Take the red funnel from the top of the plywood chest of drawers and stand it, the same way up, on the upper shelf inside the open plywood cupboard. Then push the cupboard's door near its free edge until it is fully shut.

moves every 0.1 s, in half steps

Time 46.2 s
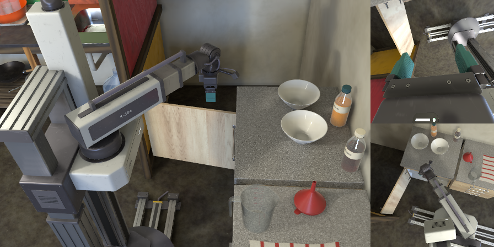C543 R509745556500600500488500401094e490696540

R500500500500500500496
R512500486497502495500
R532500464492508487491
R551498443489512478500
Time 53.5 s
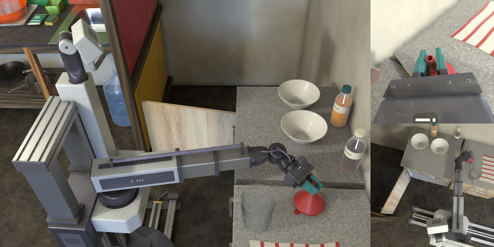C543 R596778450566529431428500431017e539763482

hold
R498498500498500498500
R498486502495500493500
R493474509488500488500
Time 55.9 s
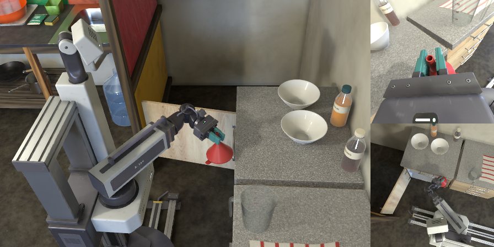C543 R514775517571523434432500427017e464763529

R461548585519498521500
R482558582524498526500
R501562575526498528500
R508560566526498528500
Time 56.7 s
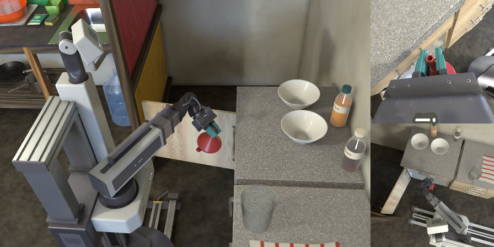C543 R512792541561558446433500425017e468763547

R500502500
hold
hold
R500504500
R500510500
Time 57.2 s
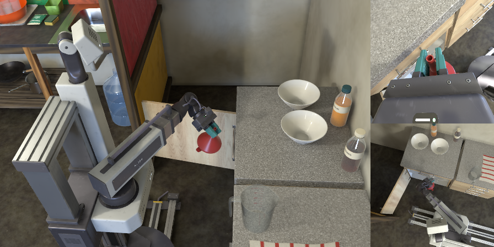C543 R512792541560559446434500425017e468764547

R500516500e500516500
R500522500e500522500
R500530500e500530500
R500538500e500538500
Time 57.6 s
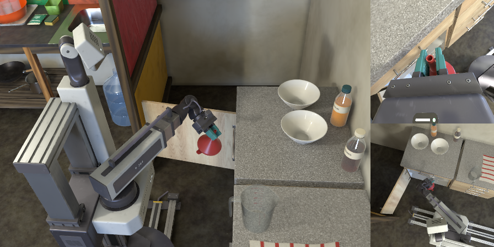C543 R512797541560559446434500425017e468768547

R500544500e500542500
R500548500e500544500
R500554500e502546498
R500558500e502546498
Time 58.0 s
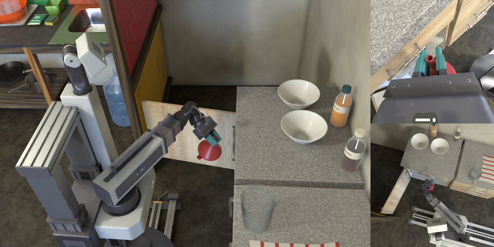C543 R512806541560559446434500425017e468777547

R500558500e502546498
R500554500e500546500
R500554500e500546500
R500554502e500546500
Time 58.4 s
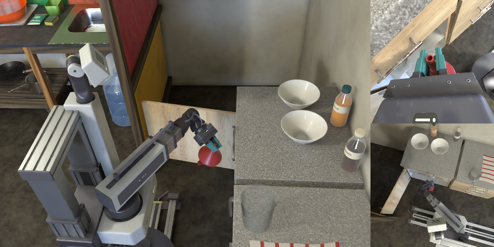C543 R512817541560560447434500425017e468787547

R500554500e500546500
R500552500e500546500
R500554500e500546500
R500554500e500546500
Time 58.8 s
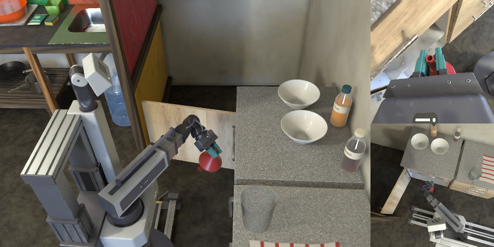C543 R512827541560560447434500425017e468798547

R500554500e500546500
R500554500e500546500
R500554500e500546500
R500552500e500546500
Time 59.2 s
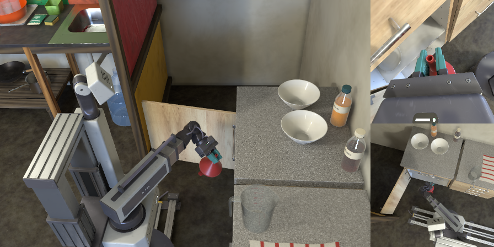C543 R512837541560560447434500425017e468807547

R500552500e500546500
R500554500e500546500
R500556500e500546500
R500556500e500546500
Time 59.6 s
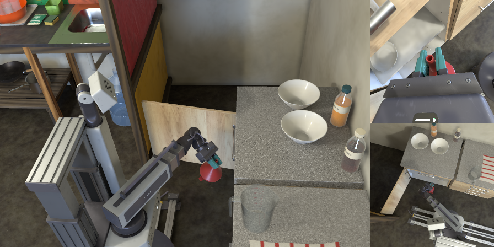C543 R512847541560560447434500425017e468817547

R500554500e500546500
R500550500e500546500
R500554500e500546500
R500554500e500546500
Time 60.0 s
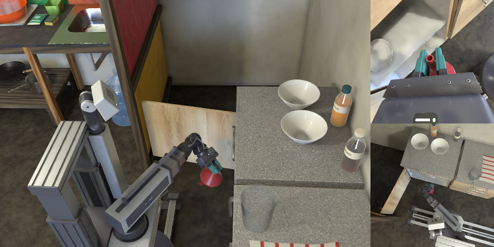C543 R512855541560560447434500425017e468827547

R500554500e500546500
R500554502e500546500
R500552500e500546500
R500552500e500546500
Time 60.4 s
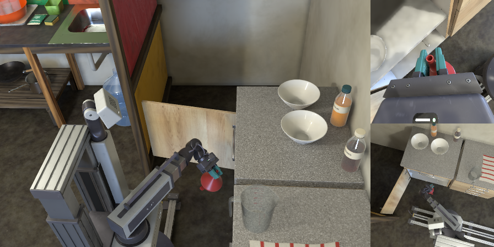C543 R512867541560560447434500425017e468837547

R500552500e500546500
R500554500e500546500
R500554500e500546498
R500554500e500546500
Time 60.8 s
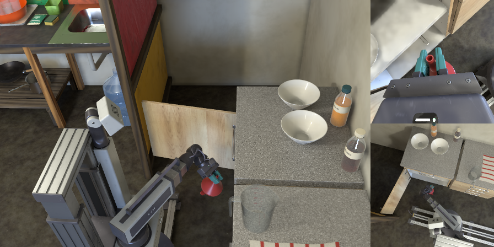C543 R512877541560560447434500425017e468847547

R500554500e500546500
R500552500e500546500
R500546500e498546502
R500540500e498546502
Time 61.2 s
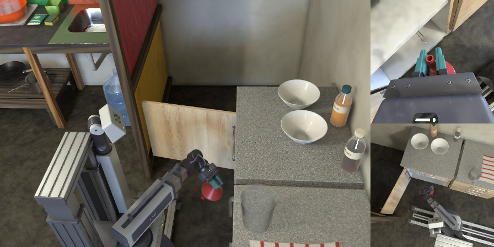C543 R512887541560560447434500425017e468857547

R500532500e498536502
R500522500e500522500
R500512500e500512500
R500506500e500506500
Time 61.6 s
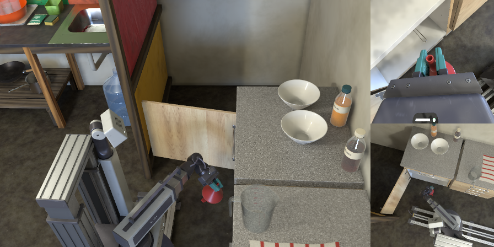C543 R512892541561559446434500425017e468863547

hold
hold
R515490496495494493500
R532478491490486486500
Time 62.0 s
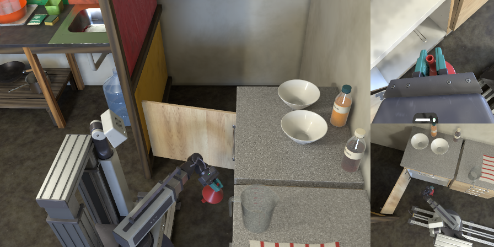C543 R513891541562557446435500424017e468863547

R545468485487480482500
R553460484485476478500
R559456483484474475500
R565456482485472476500
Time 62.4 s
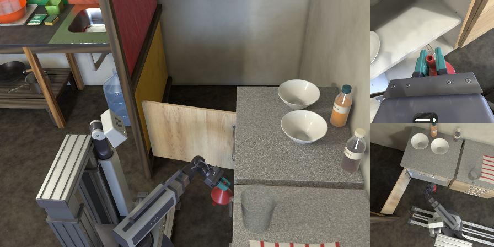C543 R524884537577542452447500415017e470863541

R578460481487470478500
R590466481491468480500
R600478481496470487500
R606490482499470494500
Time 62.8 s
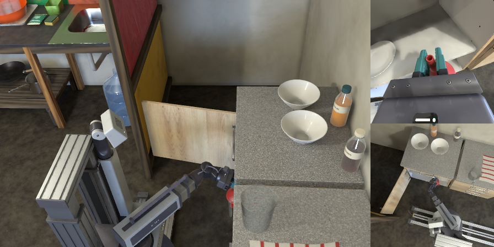C543 R542878533590529468466500406017e480863532

R608498482498470500500
R608502482500472500500
R606502482500472500500
R600500483500474500500
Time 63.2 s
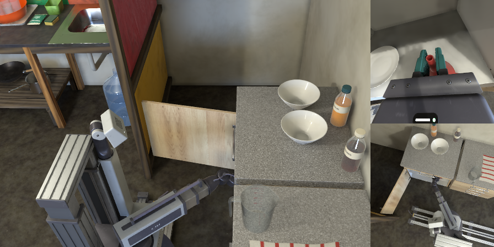C543 R565878530595529486486500401017e497863524

R579500486500478500500
R558500489500484500500
R531498495
hold
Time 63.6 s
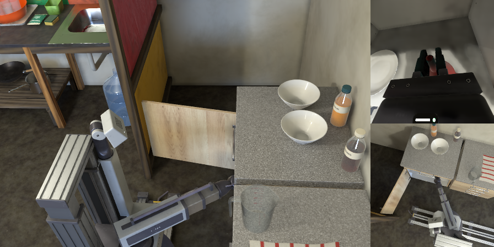C543 R577878528595530497497500400017e508863518

hold
R500500500
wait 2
R500502500
R500504500
R500504500
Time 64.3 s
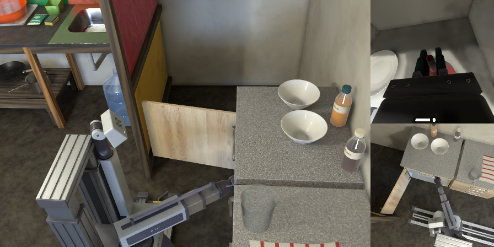C543 R578878528595530497497500400017e509863518

R500506500e498508498
R500508500e500510498
R500510500e500512498
R500508500e500510498
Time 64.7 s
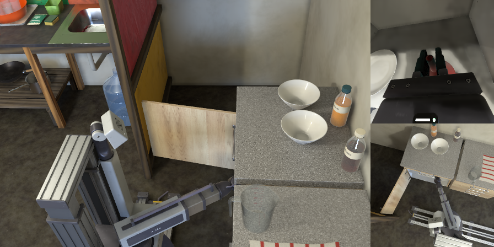C543 R578879528596529497497500400017e509865518

R500508500e500510498
R500510500e500512498
R500510500e500512498
R500510500e500512498
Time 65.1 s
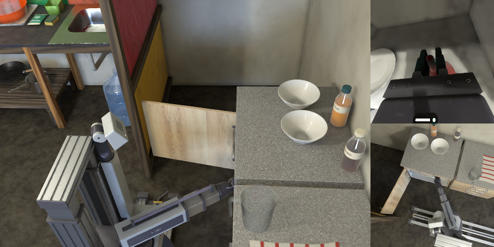C543 R578881528596529497497500400017e509867518

R500510500e500512498
R500510500e500512500
R500500500e500498500
hold
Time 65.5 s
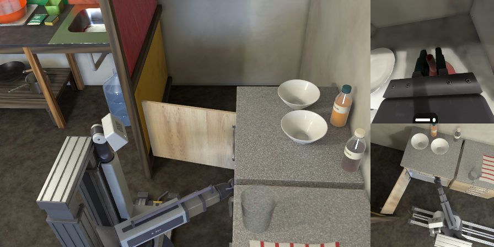C543 R578882528596529497497500400017e509868518

hold
hold
hold
R500500500500500500512
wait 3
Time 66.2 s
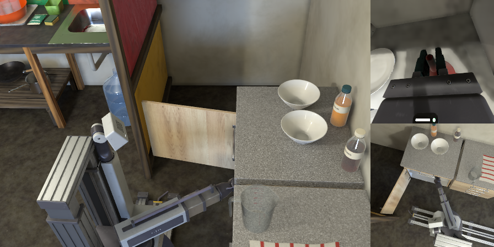C543 R578882528595530497497500400017e509868518

hold
hold
hold
hold
R490500502500500500517
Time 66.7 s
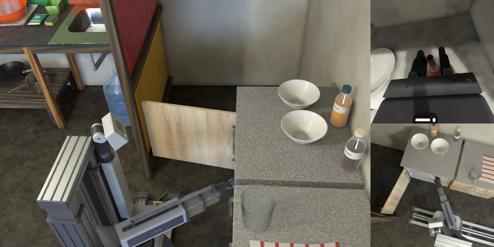C543 R578882528595530497497500400033e509868518

R462500508
R438500523500498500525
R428500548500494500500
R427500570500492500525
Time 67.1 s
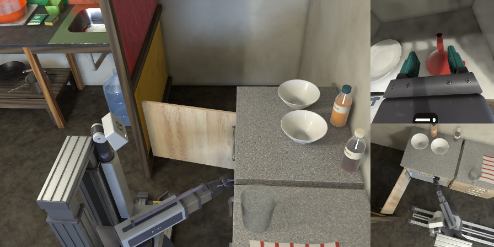C543 R565882535596529499499500400067e498868521

R429500580500490500500
R431500585500490500522
R432498587500490500500
R432498587500490498500
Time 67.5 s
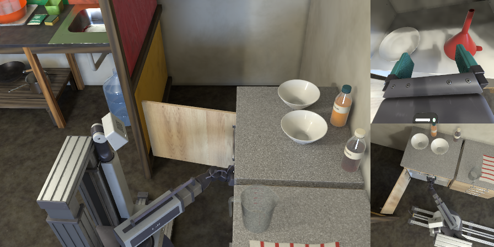C543 R550882552596529506506500400093e486868532

R432498587500490498500
R433498585500490498500
R430498589500488498500
R432496587500488498500
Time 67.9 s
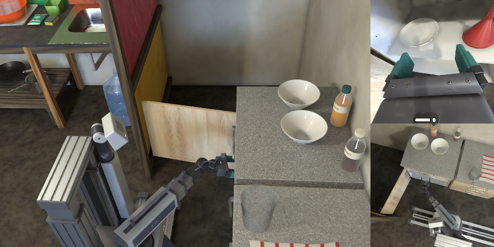C543 R535881570595528512513500401093e474868543

R430496587500490498500
R430496587500490498500
R432496587500490498500
R432496587500490498500
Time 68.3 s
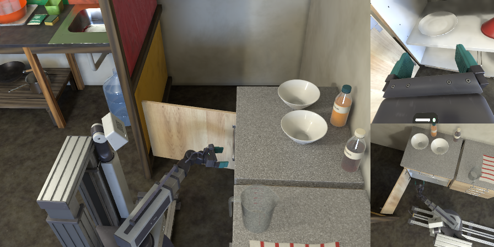C543 R521880587595526519519499402093e463868555

R432496587500488498500
R435496579502490498500
R445498567502492498500
R462498551500494498500
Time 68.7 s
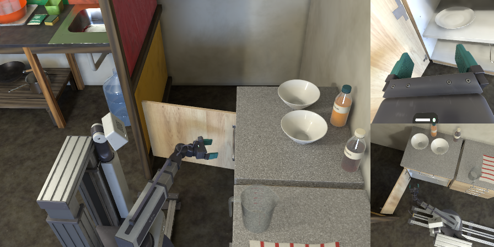C543 R508880602594524525525500403093e453868566

R482500526
R495500509500498500500
hold
hold
R500498500
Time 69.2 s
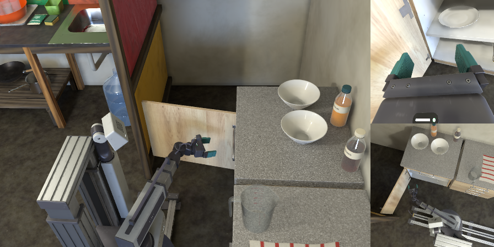C543 R507879604594524526526500404093e452868569

R500492500e500492498
R500482500e500482498
R500472500e500472498
R500462500e500464498
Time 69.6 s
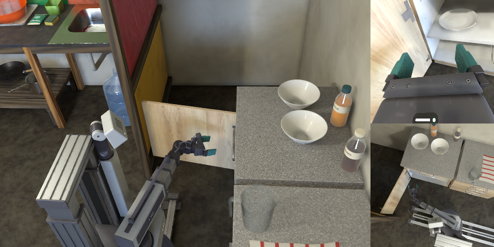C543 R507875604594524526526500404093e452864569

R500452500e500456498
R500442500e498452498
R500442500e498454498
R500444500e498454498
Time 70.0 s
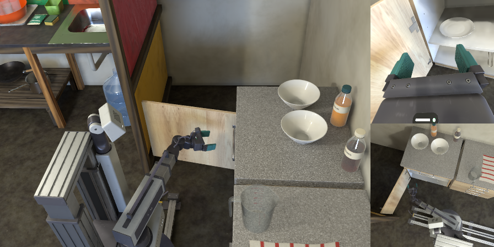C543 R507864604594523526526500404093e452855569

R500444500e500454498
R500446500e500454498
R500448500e500454498
R500450500e500454498
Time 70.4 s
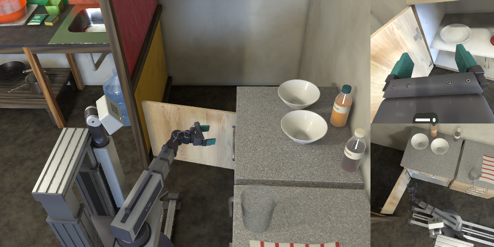C543 R507854604594522526526500404093e452845569

R500448500e500454498
R500446500e500454498
R500446500e500454498
R500448500e500454498
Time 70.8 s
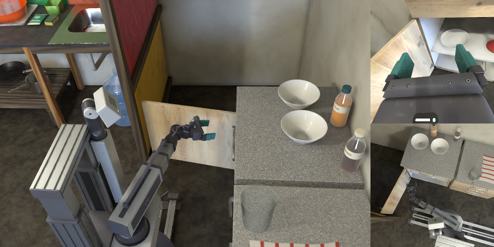C543 R507844604594522526526500404093e452835569

R500448500e500454498
R500448500e500454498
R500446500e500454498
R500448500e500454498
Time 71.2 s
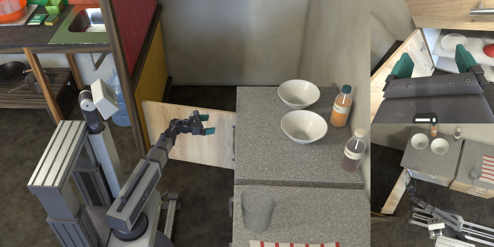C543 R507834604594522526526500404093e452825569

R500448500e500454498
R500450500e500454500
R500456500e500454500
R500466500e502462500
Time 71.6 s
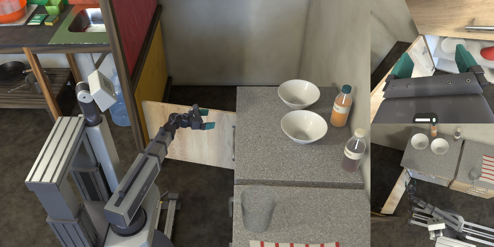C543 R507825604594524526526500404093e452815569

R500478500e500476500
hold
hold
hold
R493506531505496505500
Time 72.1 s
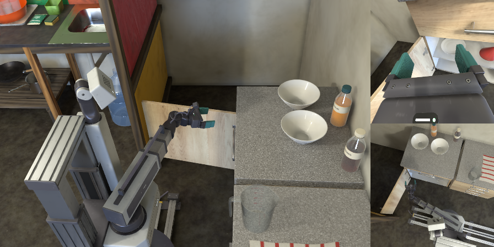C543 R507823604594524526526500404093e452812569

R486512567512492512500
R478518594518490517500
R474518605521488519500
R473518613521486519500
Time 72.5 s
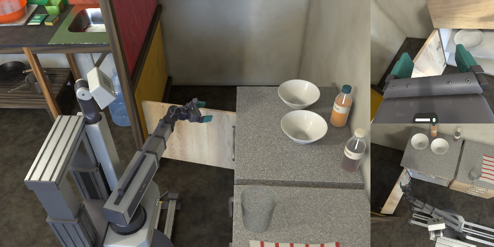C543 R503826621589530535532514406093e451812581

R472516617521484521500
R471516615521486521500
R471514615523486524500
R469516615521486523500
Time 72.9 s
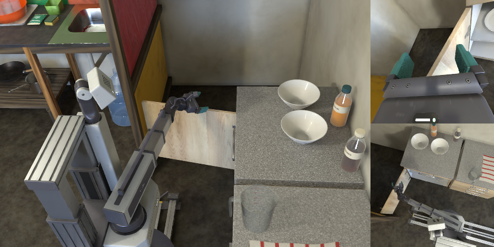C543 R497830646580537548537534413093e451812598

R465518612516484525500
R459522609512484528500
R454528606508482529500
R447536597499480532500
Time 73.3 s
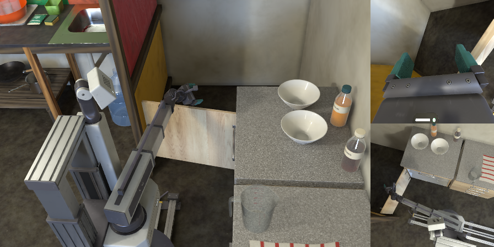C543 R488834668566546559538548421093e450812615

R443542584491480533500
R439544572485478530500
R439544558481478530500
R439544543478478527500
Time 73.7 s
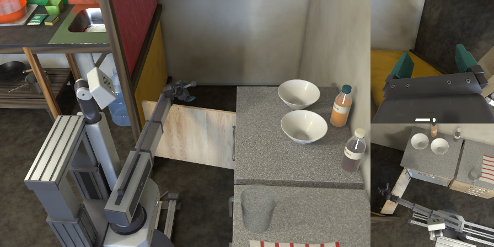C543 R476843684545564562538550422093e448812629

R441544532476480527500
R442540524474480524500
R441538517474478524500
R439534513474476524500
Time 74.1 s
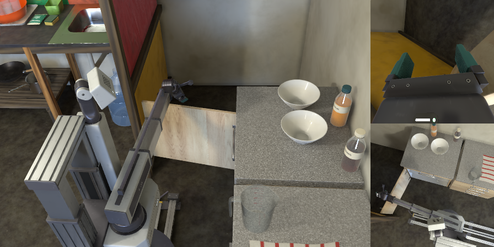C543 R464851689524580555541542419093e447812638

R438530509474476524500
R439526505474478522500
R441522501474478522500
R442518497474476524500
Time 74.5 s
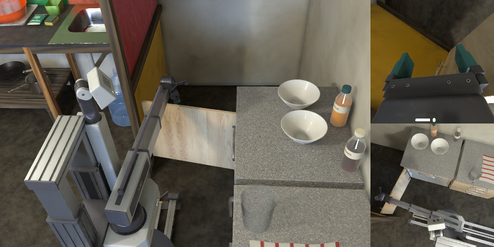C543 R451856691503591541548535420093e445812646

R440514495474476524500
R440510493474476522500
R440508493474476522500
R445504492475478520500
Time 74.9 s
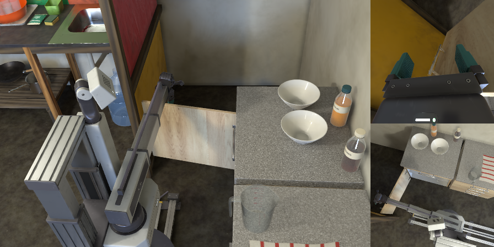C543 R439858690482596523556529423093e443812654

R451500493477480519500
R459496490481484515500
R468496485486488514500
R476496472491492509500
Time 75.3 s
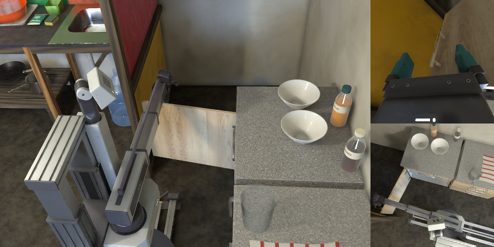C543 R430858688470595508562526426093e441812659

R480498457493496503500
R481500440496496499500
R480500428496496499500
R479500412494496499500
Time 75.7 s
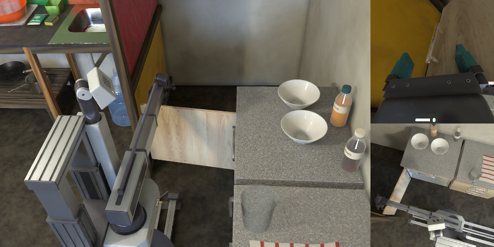C543 R426858677469595504564524427093e438812650

R479502396494496497500
R481502386494496497500
R485502384492496497500
R493502384492494497500
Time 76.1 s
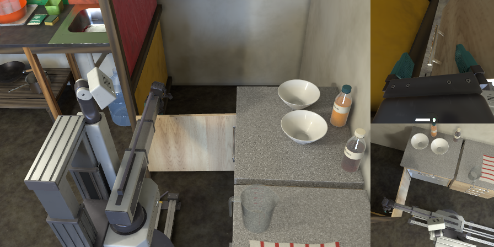C543 R422858654471596499567520428093e433812630

R499502385492494497500
R503500383492494497500
R507500386492494497500
R513500385492494497500
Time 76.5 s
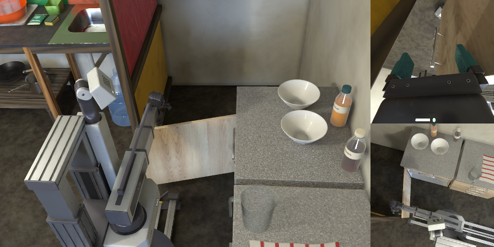C543 R422858630473596493570515430093e432812608

R519500386493494495500
R525500386493494495500
R531500389493492495500
R537502388490492497500
